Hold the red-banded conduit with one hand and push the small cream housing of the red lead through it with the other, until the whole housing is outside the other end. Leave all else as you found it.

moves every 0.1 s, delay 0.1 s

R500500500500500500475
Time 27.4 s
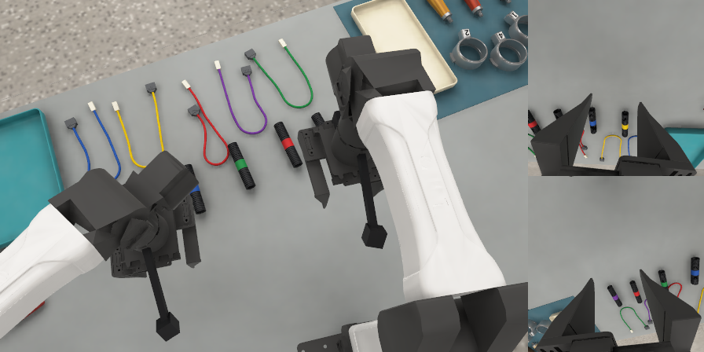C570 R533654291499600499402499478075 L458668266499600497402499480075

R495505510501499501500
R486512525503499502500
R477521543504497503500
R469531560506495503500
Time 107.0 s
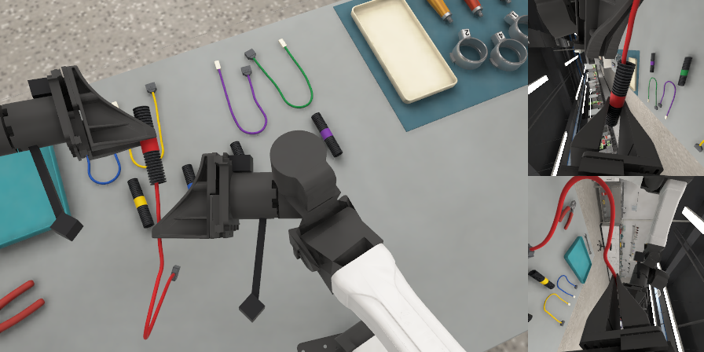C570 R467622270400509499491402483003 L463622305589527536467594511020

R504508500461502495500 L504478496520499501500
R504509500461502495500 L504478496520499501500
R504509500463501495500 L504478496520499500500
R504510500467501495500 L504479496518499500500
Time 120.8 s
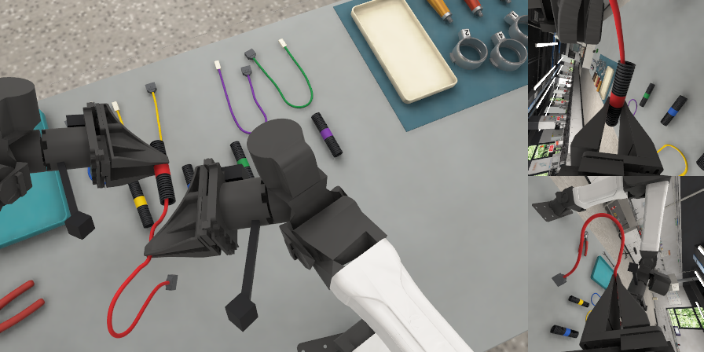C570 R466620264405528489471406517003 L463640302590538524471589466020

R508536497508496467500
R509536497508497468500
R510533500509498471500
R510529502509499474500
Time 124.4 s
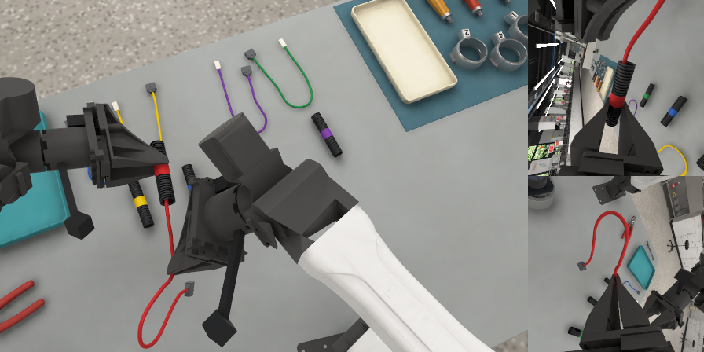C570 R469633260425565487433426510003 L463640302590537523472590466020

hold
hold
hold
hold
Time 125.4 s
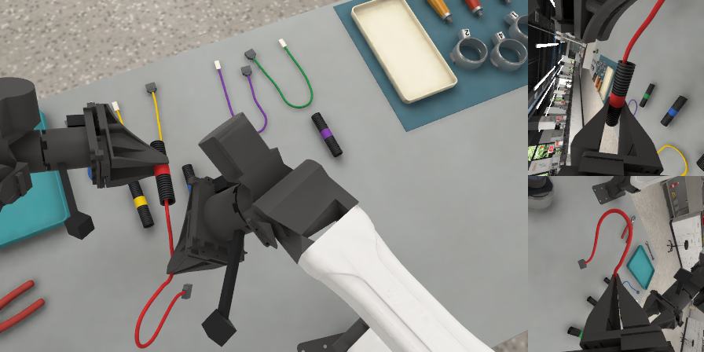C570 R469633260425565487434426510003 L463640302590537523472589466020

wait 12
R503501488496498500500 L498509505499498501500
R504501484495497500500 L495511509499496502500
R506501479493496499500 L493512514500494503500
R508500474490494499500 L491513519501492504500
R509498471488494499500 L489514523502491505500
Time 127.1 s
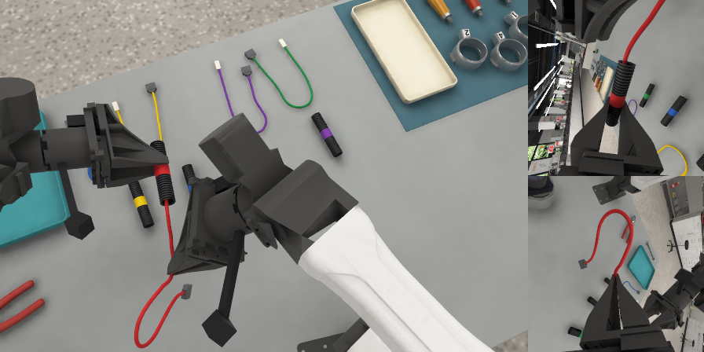C570 R469634260425565487434426510003 L463640302590537523472589466020

R510498467486493499500 L488515527502489505500
R511497464484492498500 L487515529503488505500
R512497462483492498500 L486514531503488505500
R513496459481491498500 L485514533504487506500
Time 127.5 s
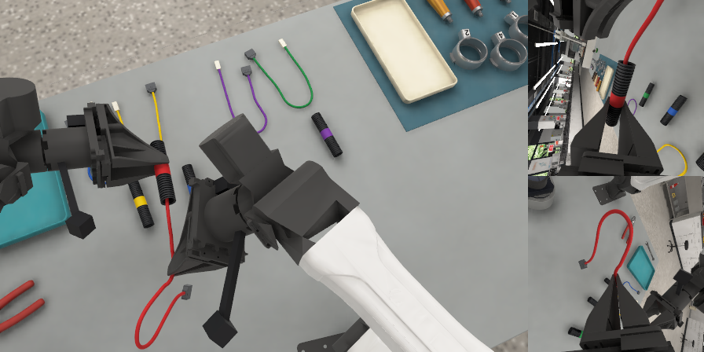C570 R469633259425565486433426510003 L463641303589538525471589465020

R513495457481491498500 L484514535505486506500
R513495457
R513495457481491498500 L484513535505485506500
hold
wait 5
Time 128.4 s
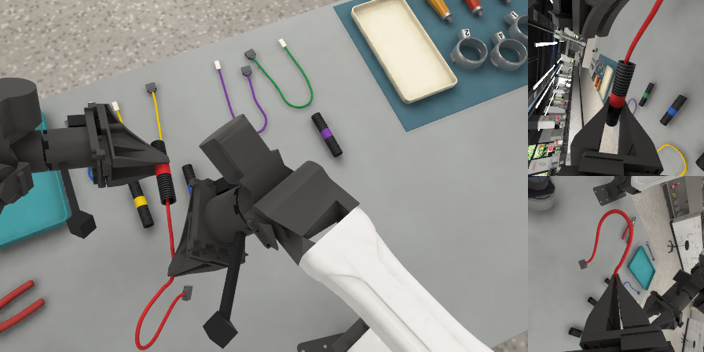C570 R469633259426565486433426511003 L463641303589538525471589465020

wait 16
R513493451476489497500 L486511544507484507500
R514492444472487496500 L488509553510481508500
R513491437468484495500 L491506560512480508500
R513490431465483494500 L493502567515479509500
R512488430464482494500 L490497570517477509500
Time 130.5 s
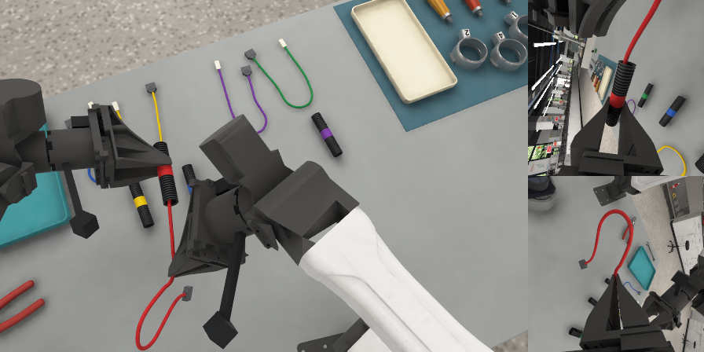C570 R469634258426566484433427511003 L465643303589539523471589464020

R514485429464483495500 L484496571
R518481431 L473500568514473509500
R522480432466486497500 L463505564512471509500
R525479434467488498500 L453510559509469510500
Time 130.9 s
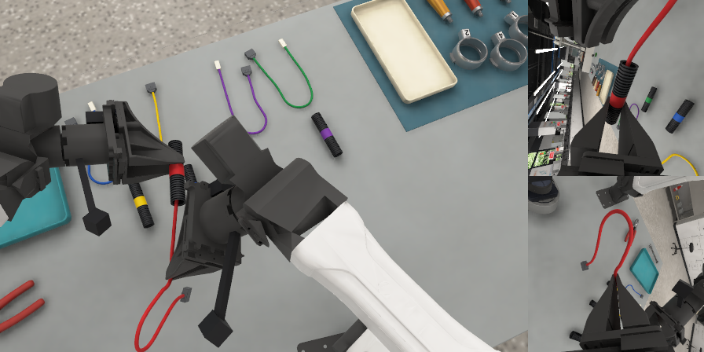C570 R468635257428567481431429512003 L468642304590538522470590468021

R528477436469490500500 L444514555507467511500
R529477437469491501500 L439516553506466511500
R529477436469491501500 L438511555
R525480437469490500500 L449502558
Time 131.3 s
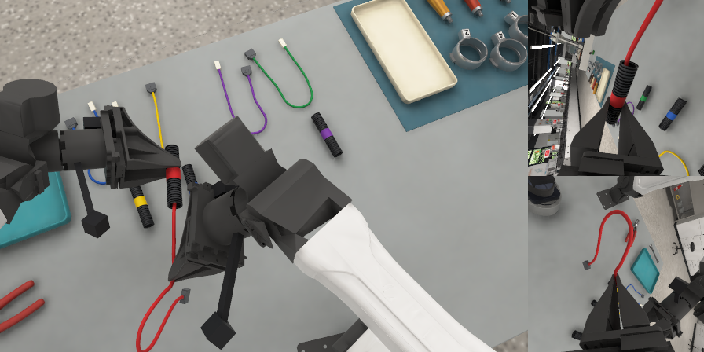C570 R470634257427566483432428513003 L464646303588541523469588463021

R521482435468487499500 L460499561513472510500
R518483435467486499500 L468499564514474510500
R516485435467485498500 L473499564
R516485435 L474499564514475510500
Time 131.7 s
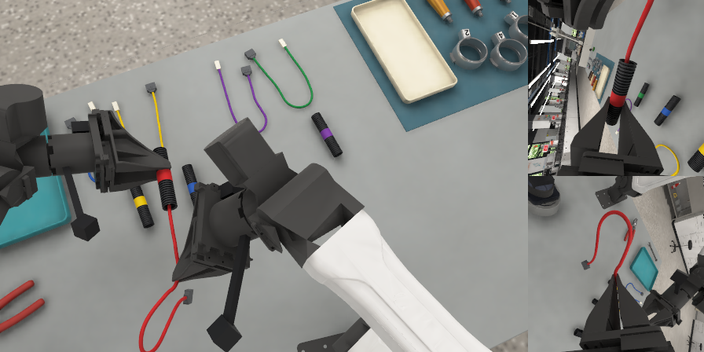C570 R471633257426566483432428514003 L462644303588540525471588462020

hold
hold
L470504564513474510500
hold
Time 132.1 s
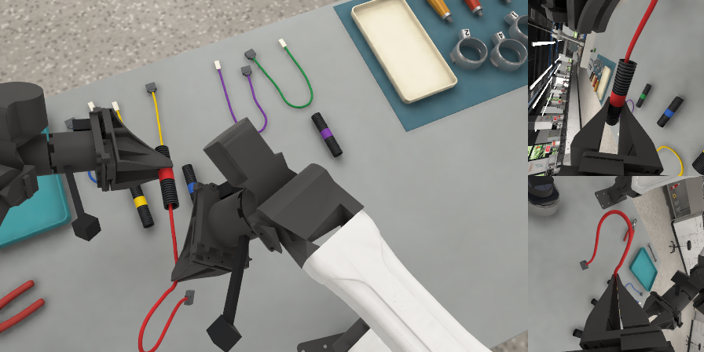C570 R470633256426565483433427513003 L464643303588540525470588464020

hold
hold
hold
R506494485
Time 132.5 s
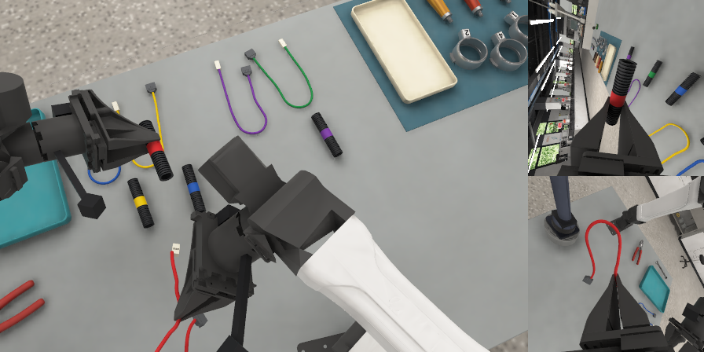C570 R474631244431561462429433521003 L456644315579543544470589466020

hold
hold
hold
hold
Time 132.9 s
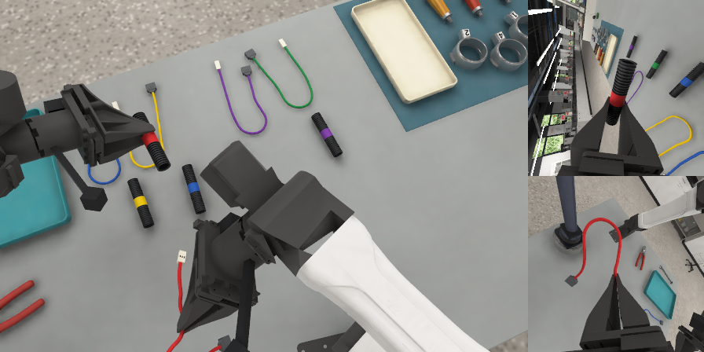C570 R474630242431560459429434523003 L456644316577544546470589466020

hold
hold
hold
hold
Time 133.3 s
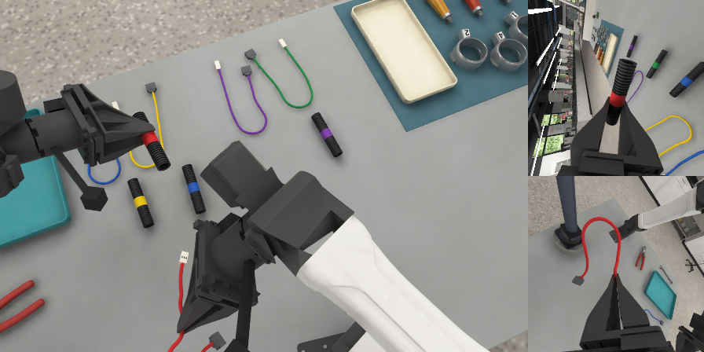C570 R474630242431560459429434523003 L456644316577544546470589466020

hold
hold
hold
hold
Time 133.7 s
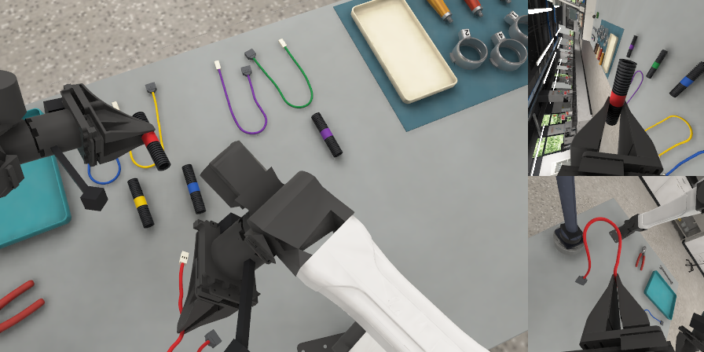C570 R474630242431560459429434523003 L456644316577544546470589466020

hold
hold
hold
R500498497499501504500 L502500502499502499500
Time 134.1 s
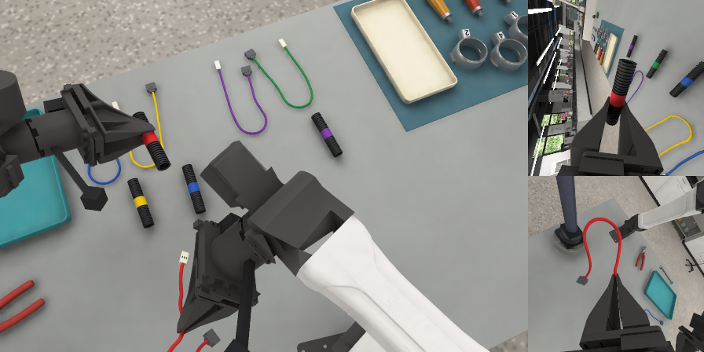C570 R474630242431560459429434523003 L456644316577544546470589466020

R498498501502504509500 L503501494497506499500
R496496504504506514500 L505499488495509498500
R494492506506507519500 L507497481494512496500
R492488508507507523500 L510496477492514495500
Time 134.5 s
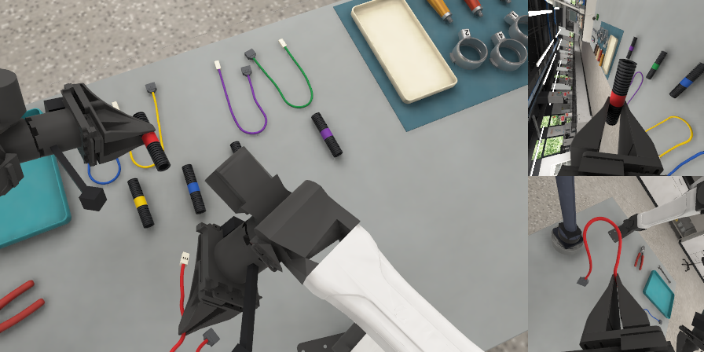C570 R475631242427557463433429523003 L456644315579544543469589466020

R490486510508508525500 L511495475492516495500
R490485510508507526500 L512495475492516495500
R490484510508507527500 L512494476492516494500
R490483510509507527500 L512495474492516494500
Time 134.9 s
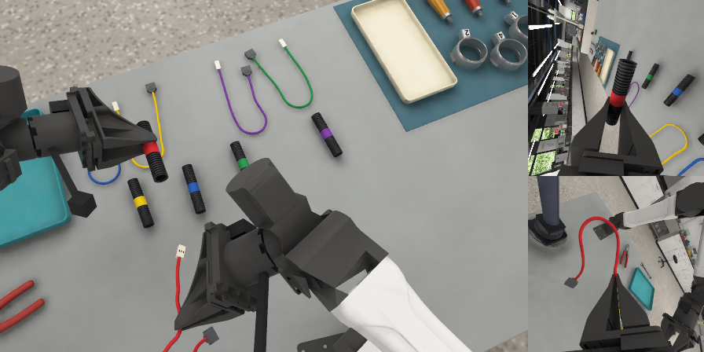C570 R473630244416546471447418522003 L458642310584543533469588465020

R491483511509507527500 L513495474492516494500
R491483513510508527500 L512496476492515494500
R491482514510509527500 L511496479493514495500
R491480512510508527500 L508497486495510496500
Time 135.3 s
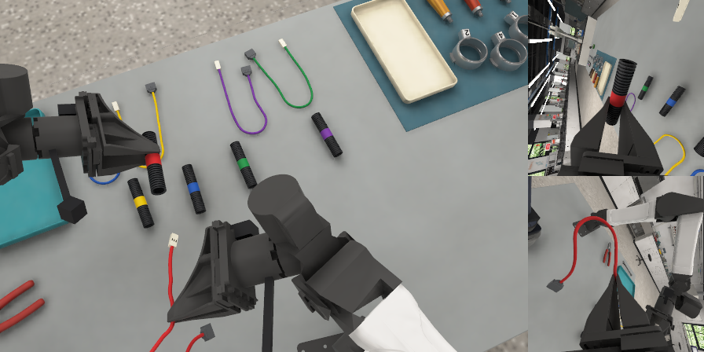C570 R471629246406528482469407518003 L460640304589541520468588464020

R491478509510507527500 L506498491
R493478507510506525500
R494479506509506522500 L504500497
R496482504507504517500
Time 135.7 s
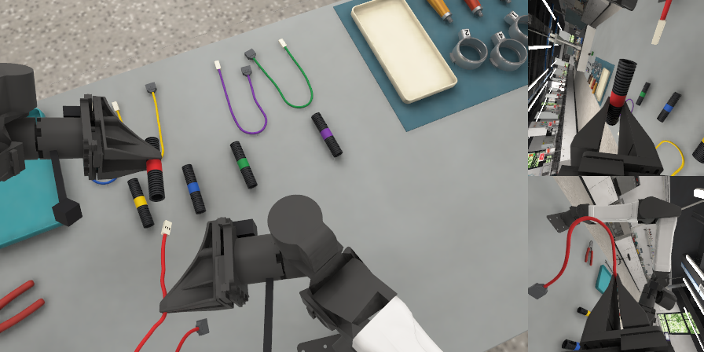C570 R469627248401511488488402513003 L461640303590540516468587463020

R498486501
hold
hold
R500497497
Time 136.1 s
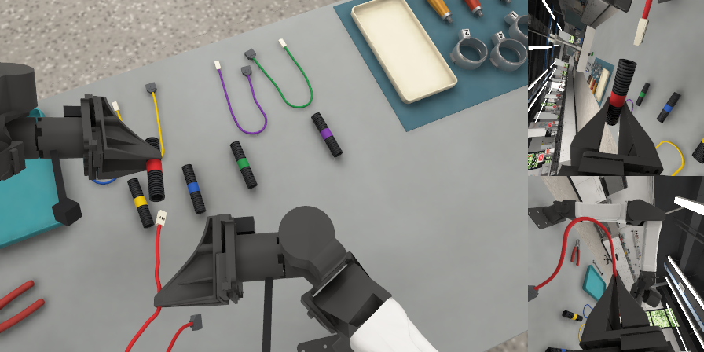C570 R469624249400502490497400509003 L461640303590540516468587463020

hold
R500500498500500501500
hold
hold
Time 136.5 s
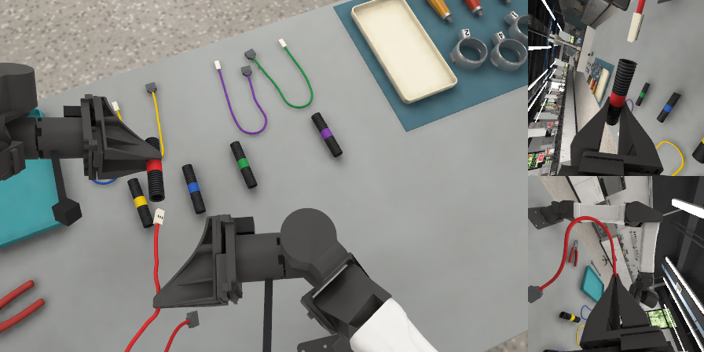C570 R469623248400502490498400508003 L461640303590540516468587463020

hold
hold
hold
R499496500503499502500 L504502498498504499500
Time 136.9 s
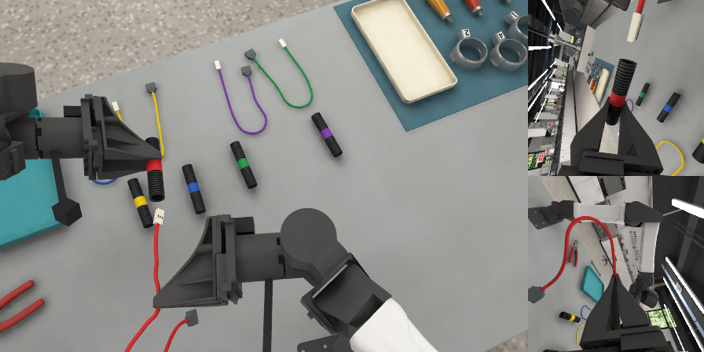C570 R469623248400502490498400508003 L461640303590540516468587463020

R499492502505498503500 L503503497497505499500
R498491503507497504500 L504501496496506500500
R498490503507496504500 L504499494496508499500
R498489502509494505500 L504496493495509499500
R500486502510494506500 L504494491495509499500
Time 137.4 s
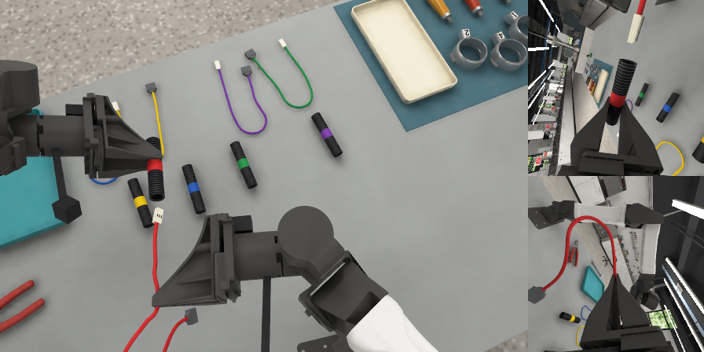C570 R468624249401502489497400508003 L461640303590541514466586463020

R500485502510494506500 L503495491494509499500
R501486502509495506500 L503497490494508499500
R501487500508496505500 L503500493
L503502495496504499500
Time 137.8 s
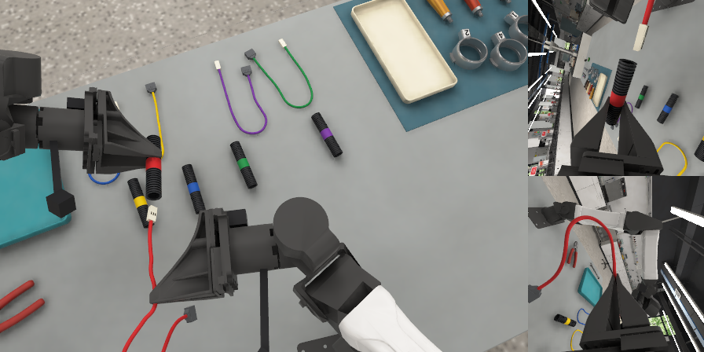C570 R468624250401500485499400505003 L461638303591542508464586463020

L504503497
hold
hold
hold
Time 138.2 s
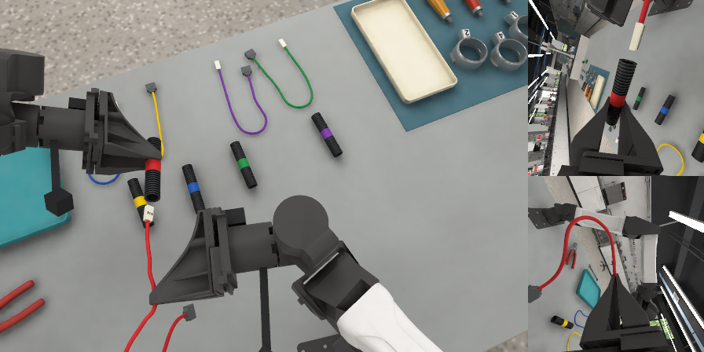C570 R468623250401500483500400503003 L461638302591542506463585462020

hold
R500490503
R500490504
R500490505
R500490507
R501490507
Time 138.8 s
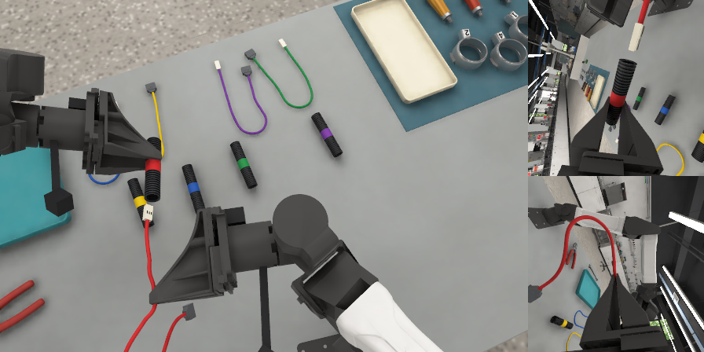C570 R468624250401500483500400503003 L461638302591542506463585462020

R501491507
R501491507
hold
R501491504
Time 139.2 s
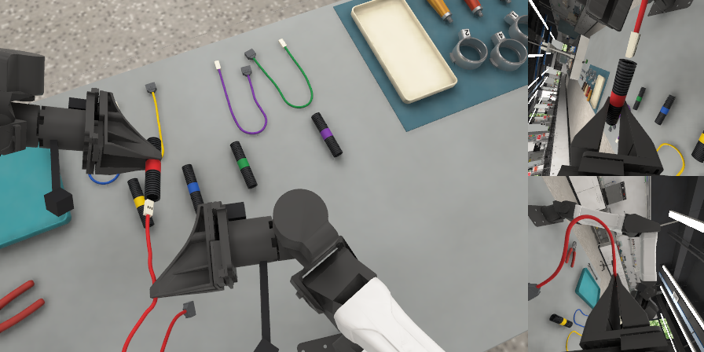C570 R468624252401500484500400503003 L461638302591542506463585462020

hold
hold
R501490502505499503500
hold
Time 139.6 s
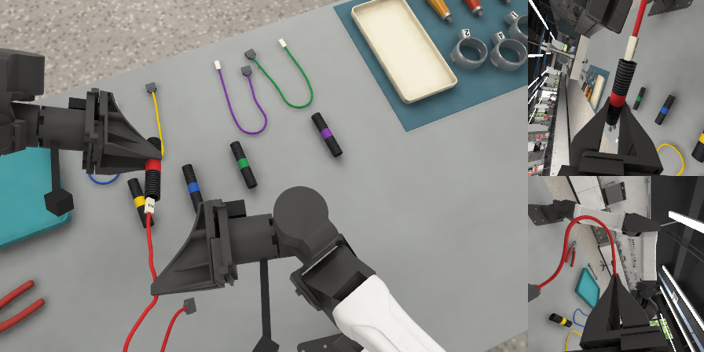C570 R468624252401499483500400502003 L461638302591542506463585462020

hold
hold
R501491505504500502500
R502492507504501502500
R501493508
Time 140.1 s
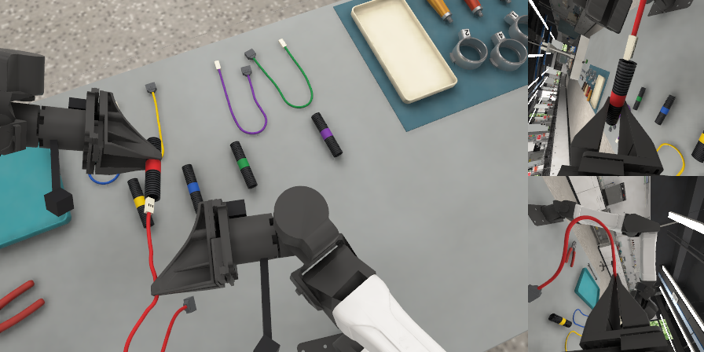C570 R468624252401499483500400502003 L461638302591542506463585462020

R500494508
R500495506
R500494507
R500493508504501502500
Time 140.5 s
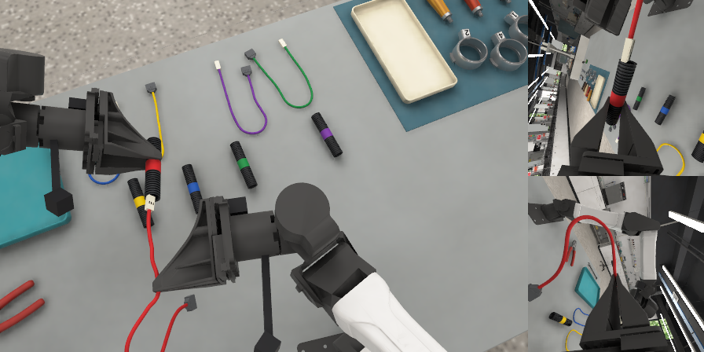C570 R469624253401500483500400503003 L461638302591542506463585462020

R500493509
R499493510
R498493511
hold
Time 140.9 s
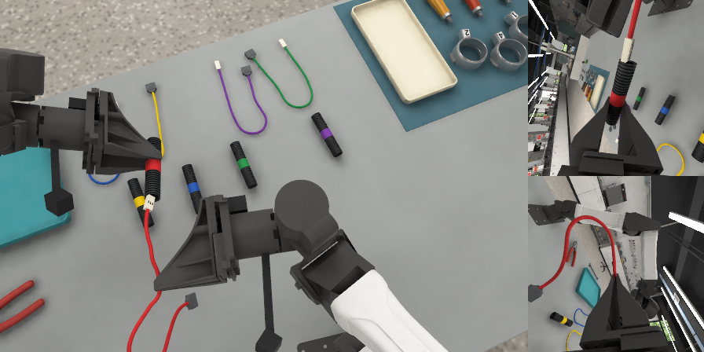C570 R469625254402500482499400503003 L461638302591542506463585462020

hold
hold
hold
hold
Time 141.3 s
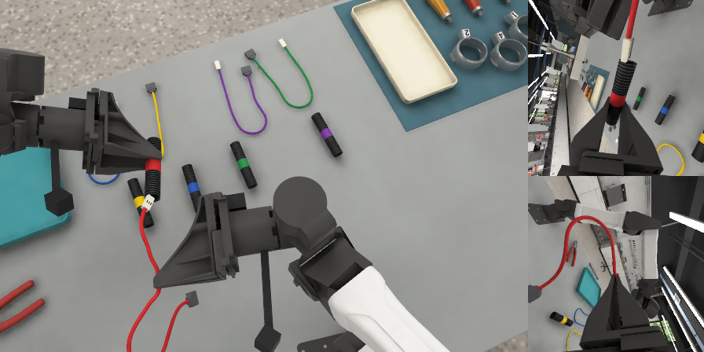C570 R468625255402500482499400503003 L461638302591542506463585462020

L500503503499501499500
L498504507
L497505510499500498500
L497505511500500498500
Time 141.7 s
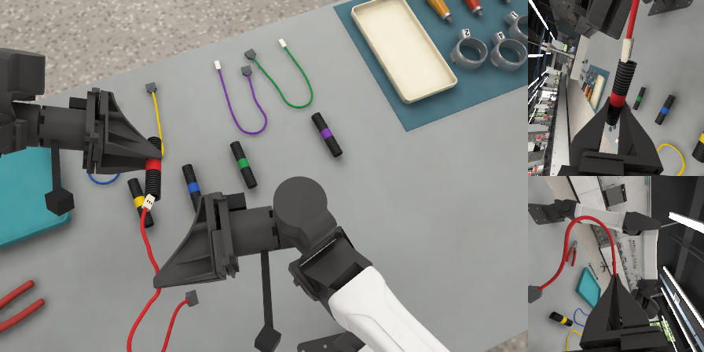C570 R468625255402500482499400503003 L461638303591542506463585462020

L497504510
L497503510500500498500
hold
L497501507
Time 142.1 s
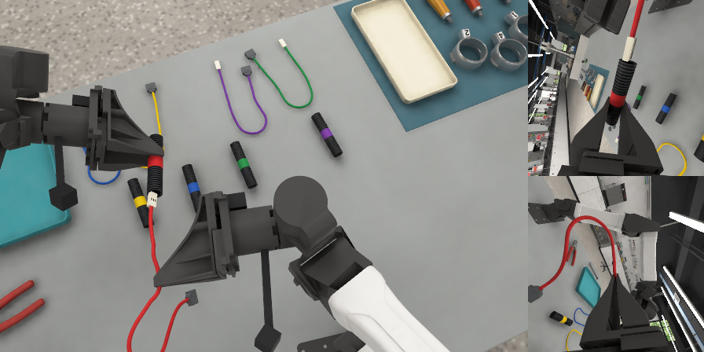C570 R469625255402500483499400503003 L461639305591542506463585462020

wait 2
L497500505
L496499506501500498500
L495498507
hold
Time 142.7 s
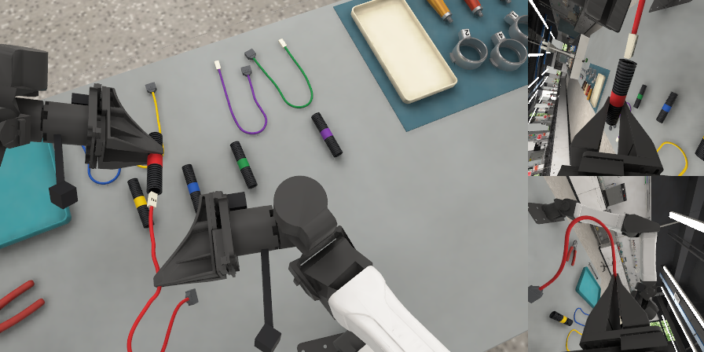C570 R469625255402500483499400503003 L460639305591542507464585462020

hold
hold
hold
hold
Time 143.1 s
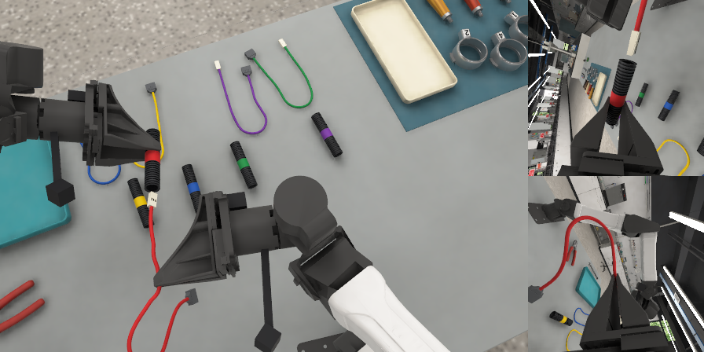C570 R468625255402500483499400503003 L460638306591542508464586463020

R499492505504501503500
R500493505504500503500
R500493506
R500494507504500502500
R500494508
R499493508
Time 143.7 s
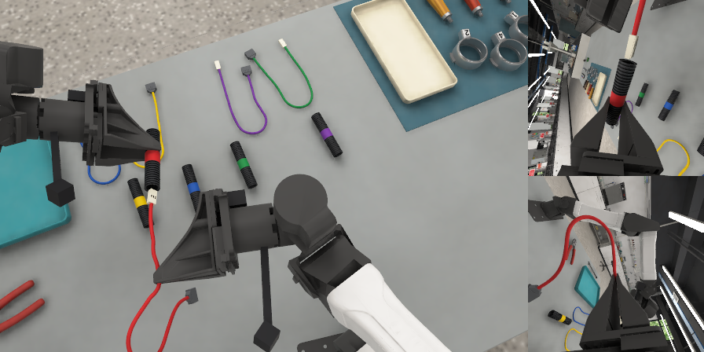C570 R468625256401500483500400503003 L460638306591542508464586463020

R499493508
R499493508
R499493508
R499493508
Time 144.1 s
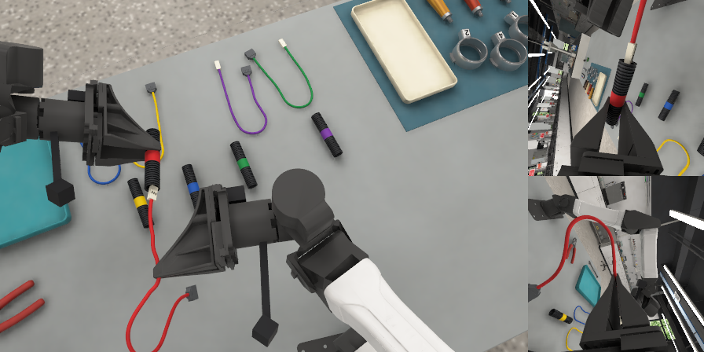C570 R468626257401500483499400504003 L460638306591542508464586463020

R499493507
hold
hold
L498501503
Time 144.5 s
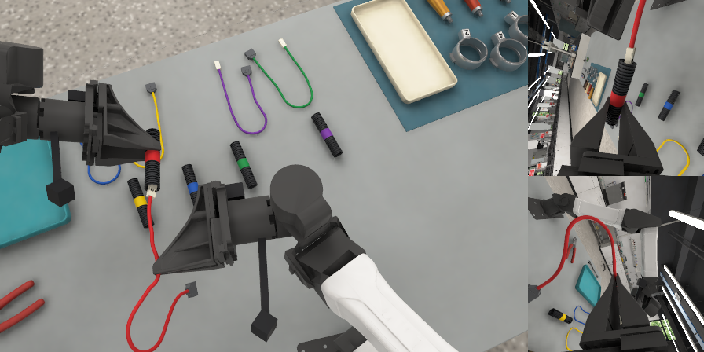C570 R468626258402500483499400503003 L460638306591542508464586463020

hold
hold
hold
R501491503506498504500
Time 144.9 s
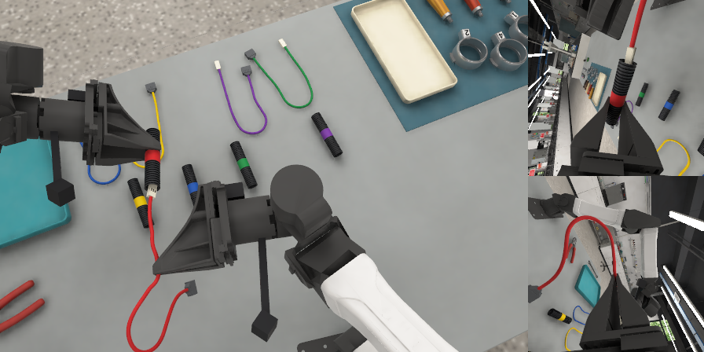C570 R468626258402500482499400503003 L460638306591542508464586463020

R502490502508497505500
R503490501509496505500
hold
R503491501507497504500
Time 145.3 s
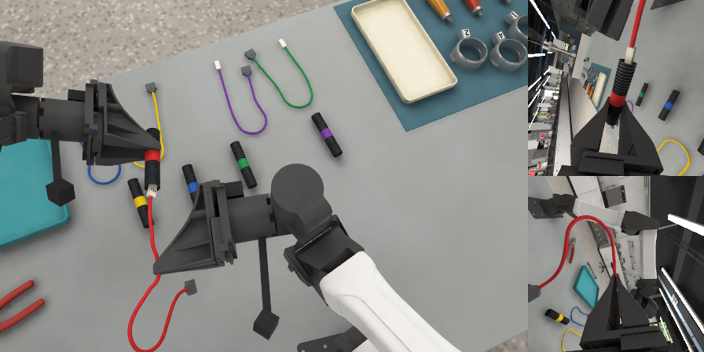C570 R468626258402499480501400501003 L460638306591542508464586463020

R502492502
R502494504505498502500
R502494504504499502500
hold
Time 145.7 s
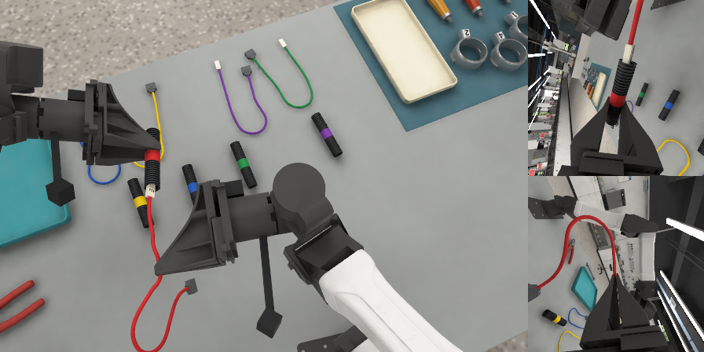C570 R469626258402498479502400499003 L460638306591542508464586463020

hold
hold
R500493504
R500493505505499503500
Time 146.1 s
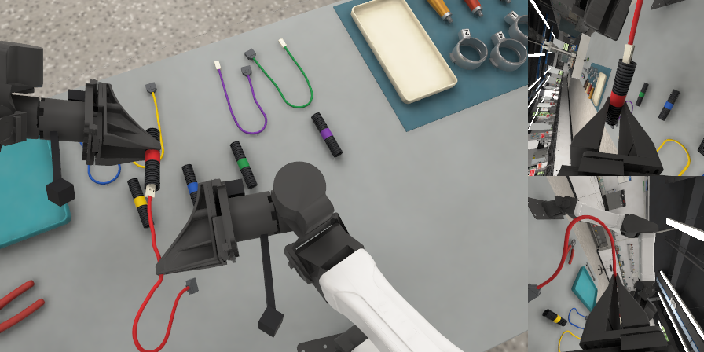C570 R469626258402498478502400499003 L460638306591542508464586463020

R500494507
R499494509
R499494510
R499493510
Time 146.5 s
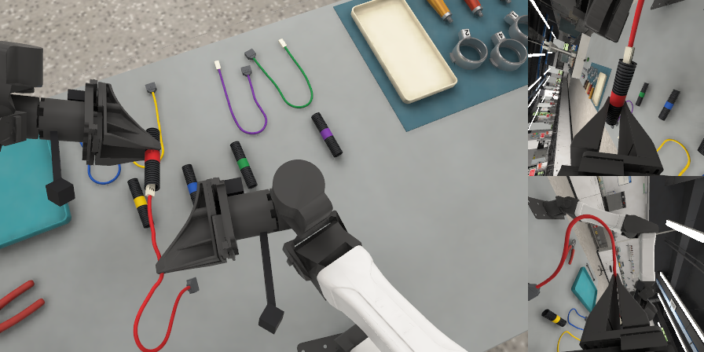C570 R469626259403498478502400499003 L460638307591542508464586463020

R499493509
R499494508504500502500
R499494508
R499494508
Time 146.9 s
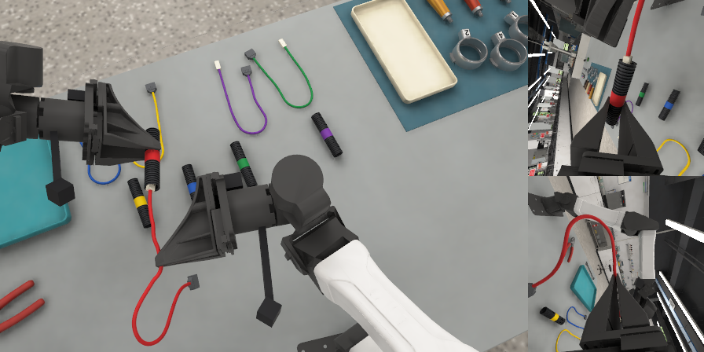C570 R468627261402498478502400498003 L460638307591542508464586463020

R499494507503500501500
R499495506
R499495505503500501500
hold
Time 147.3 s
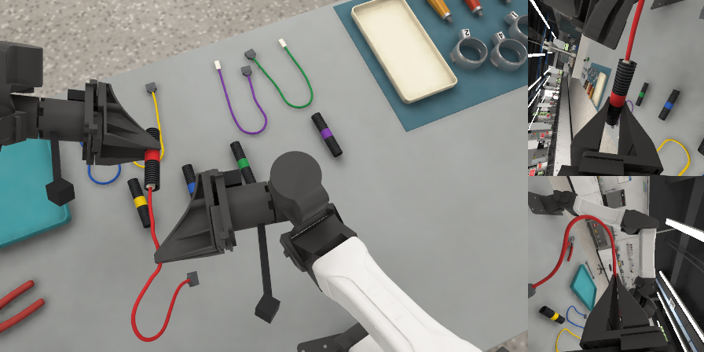C570 R468627262402498478502400498003 L460638307591542508464586463020

hold
hold
hold
hold
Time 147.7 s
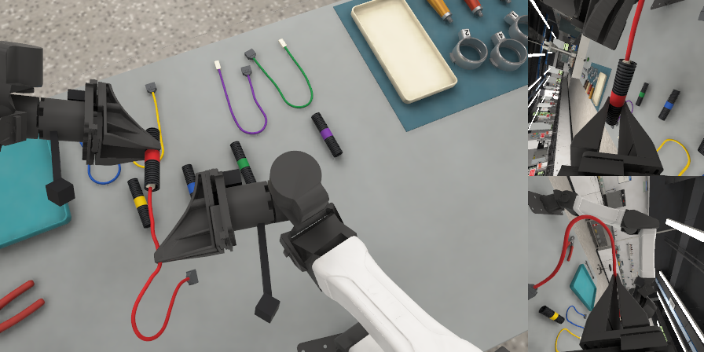C570 R468627262402498478502400498003 L460638307591542508464586463020

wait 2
R500495504503500501500
R501495505504499502500
R501495507
R501495509
